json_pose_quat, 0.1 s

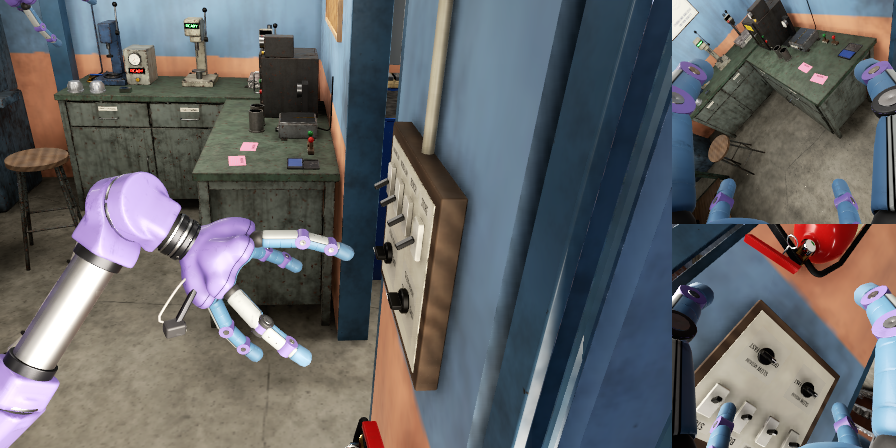R 695 -511 1221, 75 -27 -60, 35 94 1, 195, tips 0 -110 179, 109 0 179, 0 109 179, -110 0 179. L 466 696 1533, 60 62 -50, 77 -61 17, 195, tips 0 110 179, 110 0 179, 0 -110 179, -110 0 179. Camera 451 -1094 1677, 41 79 -45, 89 -45 3
{"right": {"position": [0.695, -0.511, 1.221], "rotation": [0.440, 0.158, 0.881, -0.075], "gripper": 0.195, "thumb": [0.000, -0.110, 0.179], "index": [0.109, 0.000, 0.179], "middle": [0.000, 0.109, 0.179], "ring": [-0.110, 0.000, 0.179]}, "left": {"position": [0.466, 0.696, 1.533], "rotation": [0.150, -0.761, -0.413, -0.478], "gripper": 0.195, "thumb": [0.000, 0.110, 0.179], "index": [0.110, 0.000, 0.179], "middle": [0.000, -0.110, 0.179], "ring": [-0.110, 0.000, 0.179]}}

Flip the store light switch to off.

{"right": {"position": [0.695, -0.509, 1.223], "rotation": [0.420, 0.172, 0.888, -0.078], "ring": [-0.109, 0.000, 0.179]}, "left": {"rotation": [0.150, -0.761, -0.412, -0.479]}}
